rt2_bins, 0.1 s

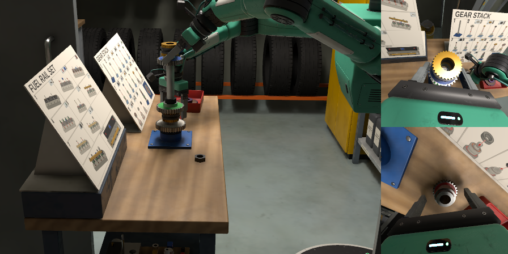R 716 -89 919, -1 0 -100, 75 -66 -1, 98. L 700 97 1166, 69 -13 -71, -18 -98 0, 75. Camera 492 1648 1540, 9 -93 -36, -100 -10 1

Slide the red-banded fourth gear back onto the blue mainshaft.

0 129 128 122 128 128 128 27 127 128 122 128 128 128 104
